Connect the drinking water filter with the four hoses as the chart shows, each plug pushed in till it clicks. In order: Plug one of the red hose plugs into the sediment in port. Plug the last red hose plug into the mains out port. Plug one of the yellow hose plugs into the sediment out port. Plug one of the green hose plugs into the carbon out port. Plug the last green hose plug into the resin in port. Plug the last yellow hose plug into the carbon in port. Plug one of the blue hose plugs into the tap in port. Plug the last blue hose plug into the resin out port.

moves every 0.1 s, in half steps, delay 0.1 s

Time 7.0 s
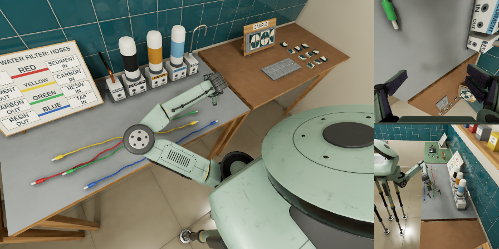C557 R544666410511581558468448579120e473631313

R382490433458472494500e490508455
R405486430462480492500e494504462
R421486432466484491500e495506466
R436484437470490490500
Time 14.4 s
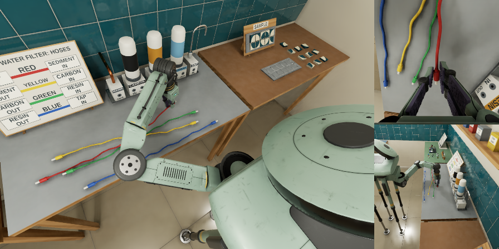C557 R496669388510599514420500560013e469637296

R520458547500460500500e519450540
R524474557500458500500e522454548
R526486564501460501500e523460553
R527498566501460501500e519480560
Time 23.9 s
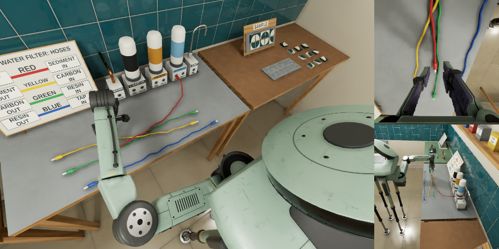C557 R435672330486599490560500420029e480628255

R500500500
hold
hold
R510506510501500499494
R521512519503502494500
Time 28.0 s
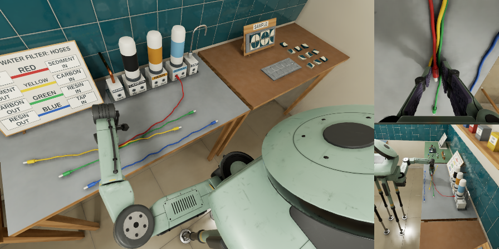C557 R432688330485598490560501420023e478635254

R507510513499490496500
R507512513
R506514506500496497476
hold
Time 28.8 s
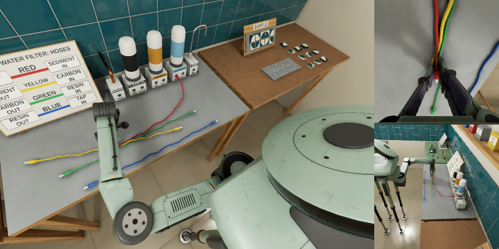C557 R433688331486598489565501424014e477635256

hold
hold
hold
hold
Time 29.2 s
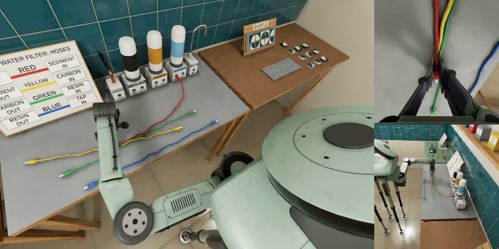C557 R433688331486598489565501424013e477635256

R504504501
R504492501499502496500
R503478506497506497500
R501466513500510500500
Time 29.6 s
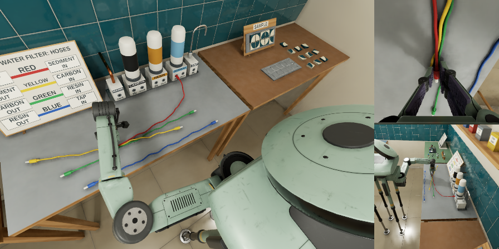C557 R433688332487599489564499423013e477635256

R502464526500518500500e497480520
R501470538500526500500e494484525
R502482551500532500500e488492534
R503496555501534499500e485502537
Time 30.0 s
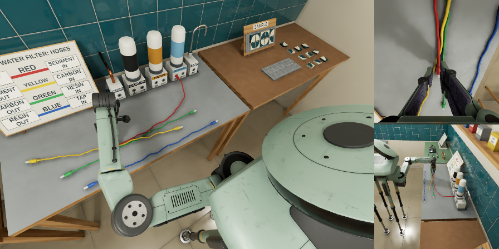C557 R434681336486599490554499416014e476632260

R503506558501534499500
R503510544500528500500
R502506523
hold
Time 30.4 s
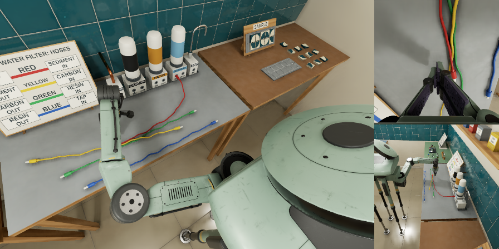C557 R435681348485599493533499406000e474633267

hold
R500486500500496500530
R500472497500492500500
R500458489500486500500
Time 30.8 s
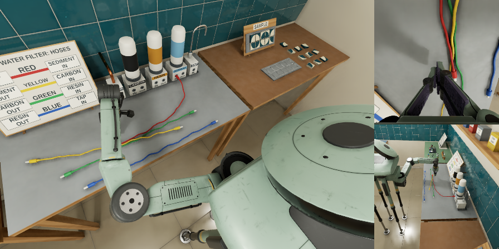C557 R435680348485599493534499406001e473633267

R498458474501480501500
R496468462501476501500
R497484453501476501500
R497496459500480500500e515490472
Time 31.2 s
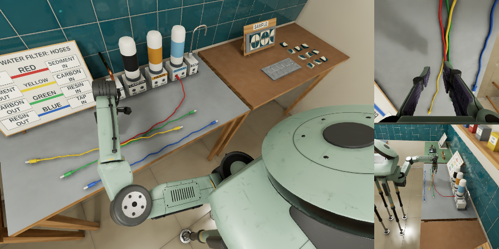C557 R434672342485599492547500412030e475629265

R498500469499486501500
R497502483
R499500493500498500500
hold
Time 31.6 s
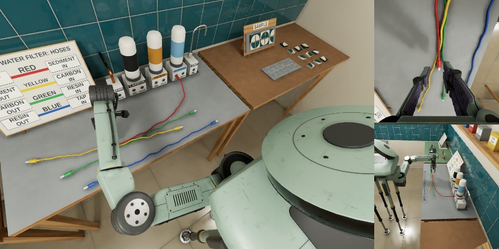C557 R434672337485598490554500416030e478628261

R500500500
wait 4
R501500501
hold
hold
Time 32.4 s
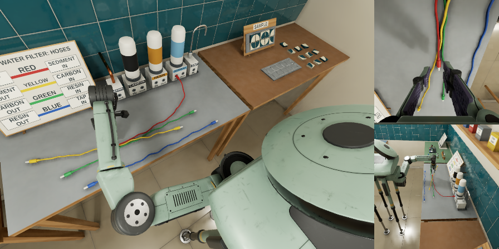C557 R434672336486599491554500416030e478628260

hold
R504508501503498497487
R510518504506498492500
R517526506507496487500
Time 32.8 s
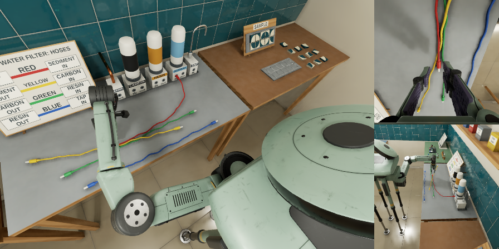C557 R434673337487599492555500417028e478629260

R521532507510496485500
R521538507510496485500
R518542507509496486500
R514542506506498492500e497522491
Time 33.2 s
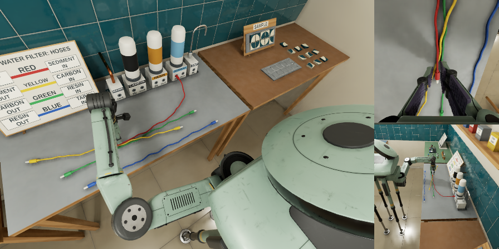C557 R438680338497600498557500418017e476635258

R510540504
R504528501
R500518500
hold
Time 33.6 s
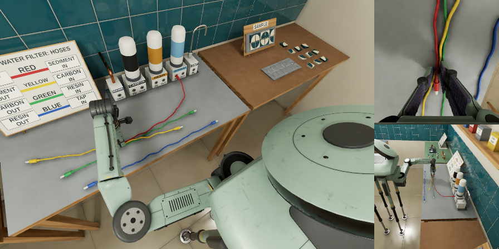C557 R440687339500600500558500418017e476639257

R500502500
hold
R500500500500500500483
hold
hold
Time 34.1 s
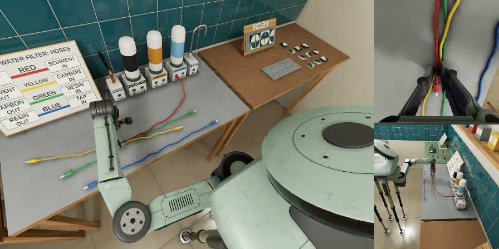C557 R440688339500600500558500418017e476639257

hold
hold
hold
hold
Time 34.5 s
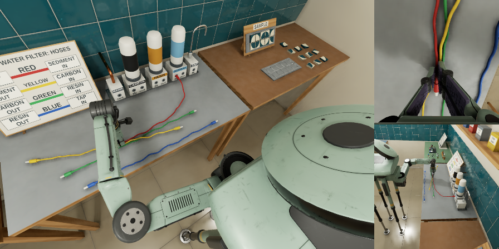C557 R440688339500600500558500418005e476639257

hold
hold
hold
R500488500
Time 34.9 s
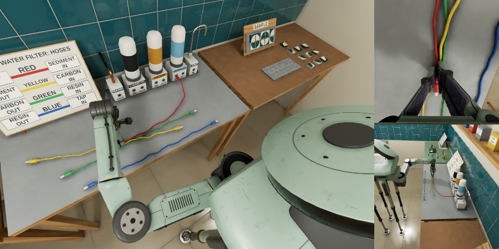C557 R440688339500600500558500418005e476639257

R500476503
R497464511500506500500
R493462521500512500500
R484470541500520500500
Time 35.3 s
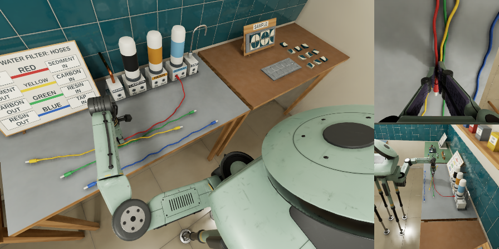C557 R440684340500600500557500418005e475638258

R478484558500524500500e479492562
R478506563500524500500e480500560
R479522553501522501500
R488534534501516501500
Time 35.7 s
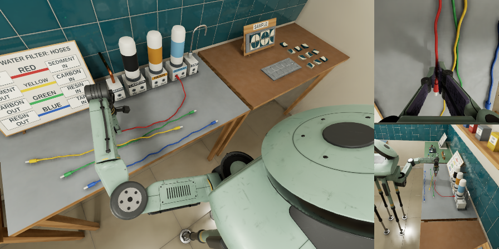C557 R436681351501600500542500409005e472636269

R493536518501510501500
R497530506
R500522500
hold
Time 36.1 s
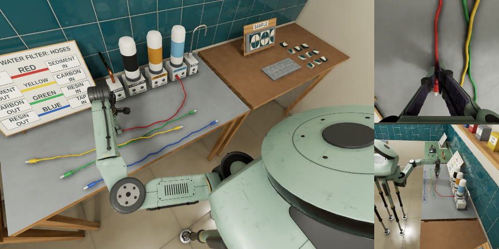C557 R434687355500600500536500407005e470640273

R500504500500500500517
hold
hold
hold
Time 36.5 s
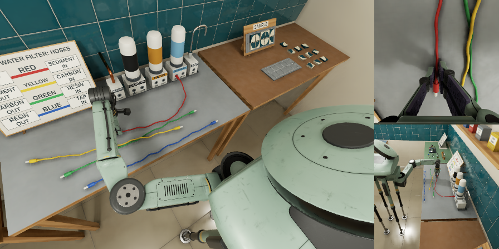C557 R434688355500600500536500407010e470641273

hold
hold
R500498500500500500508
R499490499499500504500
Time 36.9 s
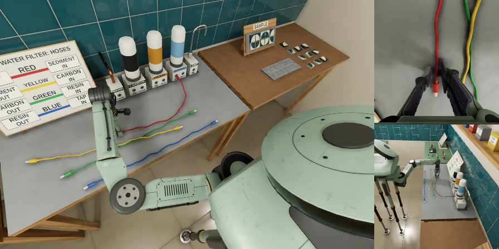C557 R434688355500600500536500407022e470641273

R494478497496500510500
R482470493493500515500
R470468490493500518500e508464503
R468478487494500517500
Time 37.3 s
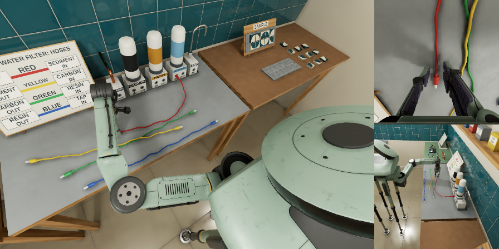C557 R432684354492600497536500407030e471638273

R472484488494500514500
R483494494497500508500
hold
hold
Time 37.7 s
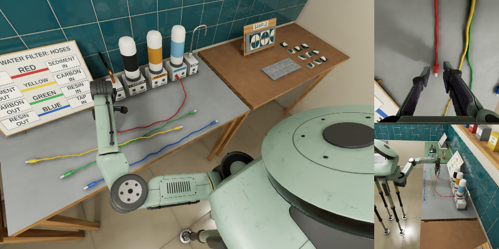C557 R427681352484599494536500407030e472634273

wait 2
R500510500
R500522500499502501500
R500532500
R500532500
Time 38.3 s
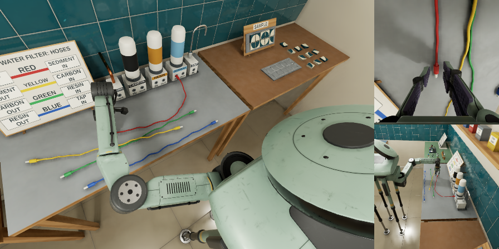C557 R427683352484598494535500406030e471635273

R500526500499502499500
R500518500
R499510501500500500500
R500506500
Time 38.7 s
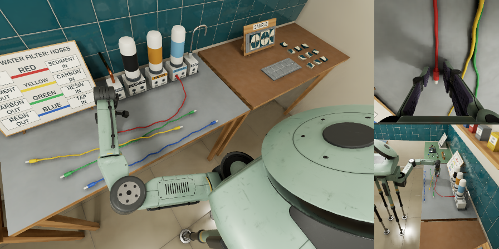C557 R427688352484598493534499406030e471638273

hold
hold
R499506501500500500470
hold
hold
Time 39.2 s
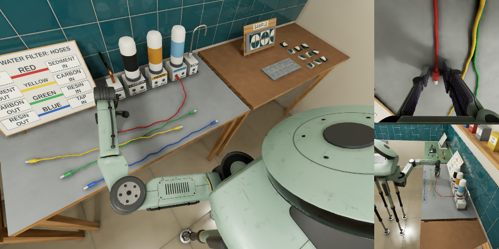C557 R427688352484598493535499406029e471638273

hold
hold
hold
hold
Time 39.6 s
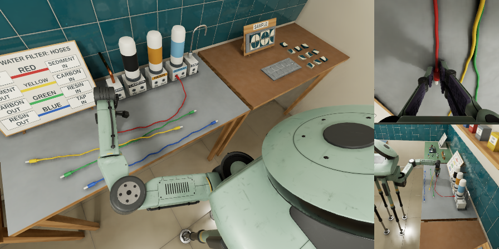C557 R427689352484598493534499406014e471638273

hold
hold
hold
R499488501501502501500
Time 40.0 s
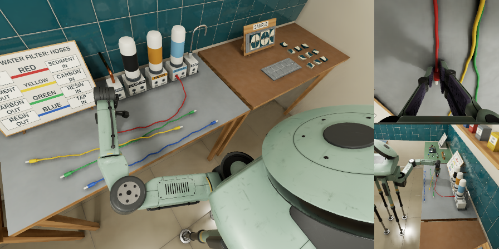C557 R427689352484598493534499406013e471638273

R500470503501508501500e506482497
R500452500500518500500e509472497
R500446500500526500500
R500444500500532500500
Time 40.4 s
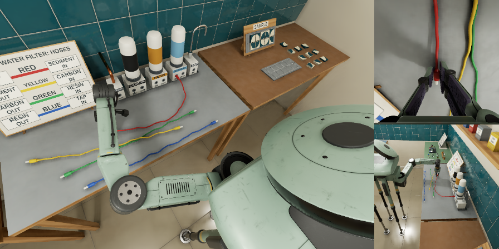C557 R427683352483598495529500404013e471635273

R501438504500536500500
R504436510500538500500
R508440517499538499500
R512446527499538499500e504478518
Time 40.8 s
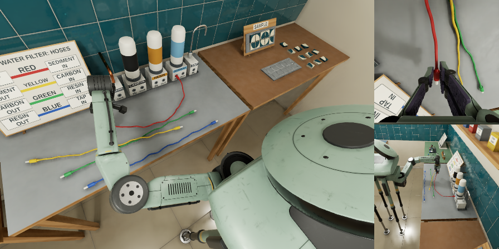C557 R427673353482598499508500400013e473631273

R516454540500538500500e501480527
R522466548500538500500e498488532
R523480556500538500500e495496535
R526492558500538500500e494502537
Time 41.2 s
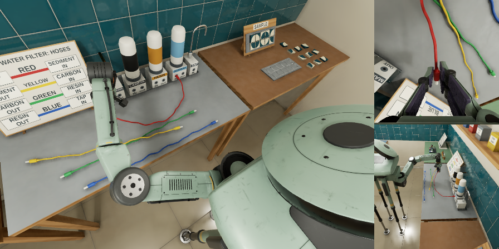C557 R430662359483598503481500402013e473628278

R527500560500540500500e492506538
R524506560500540500500e492510538
R523510561501538499500e492510538
R520518558501536499500e492514538
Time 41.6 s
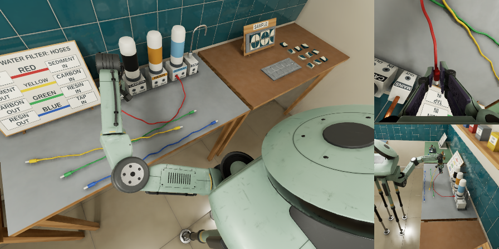C557 R436661372485599508451499413013e471629286

R519524557500538500500e494518534
R512534553501540501500
R503540547501538501500
R497548534500534500500
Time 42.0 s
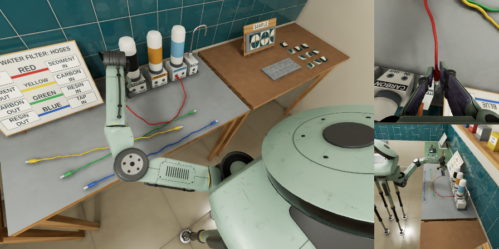C557 R439665383487599511432499426013e470632294

R490550527500532500500
R484548524500520500500
R484542524e497518520
R487530521
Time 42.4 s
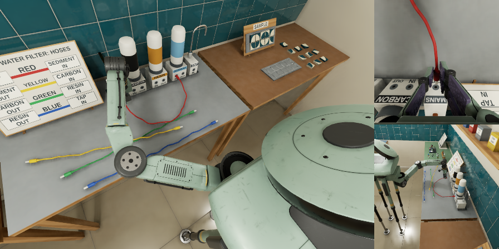C557 R438675390491599514416500445013e468639298

R490514515
R494502508
hold
hold
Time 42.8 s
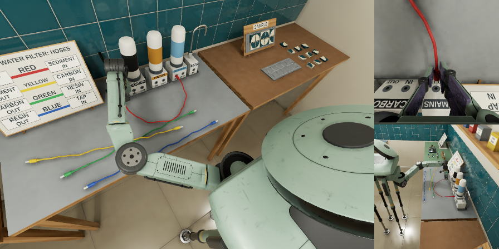C557 R436679394490599514416500445013e468640301

hold
hold
R499498501
R497498506501502499500
R496498510
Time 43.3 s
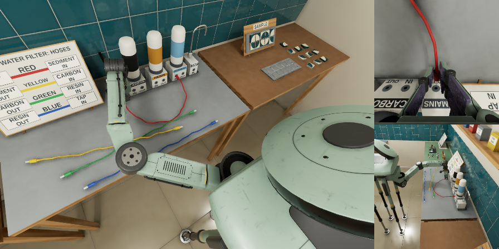C557 R436679394490599514416499445013e468640302

R494498511
R494498511501500501500
R493500510
R493500510
